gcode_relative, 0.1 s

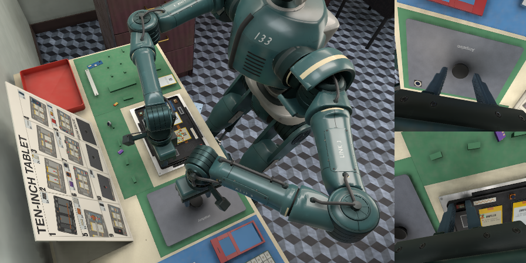R 427 110 878, 0 0 -100, 1 -100 0, 22. L 387 270 897, 0 -1 -100, 100 1 0, 54. Base. Camera 557 536 1693, -28 -48 -83, -90 43 5

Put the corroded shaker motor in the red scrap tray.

T1 G91 G1 X0.0 Y0.0 Z0.0 A0.0 B0.0 C0.0 S7.7
